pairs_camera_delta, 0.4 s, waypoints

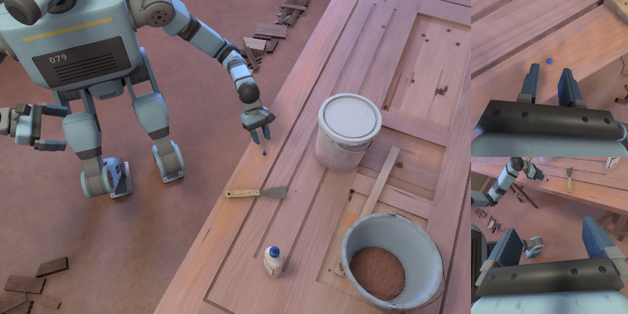R -460 -76 1040, 87 8 49, 16 89 -43, 94. L 94 -69 1417, 28 88 40, -90 38 -20, 32. Camera 2025, -3 -54 -84

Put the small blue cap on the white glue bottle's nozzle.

L: position x=+17 y=+53 z=+14 rotation rx=+0.1 ry=+0.0 rz=+0.1
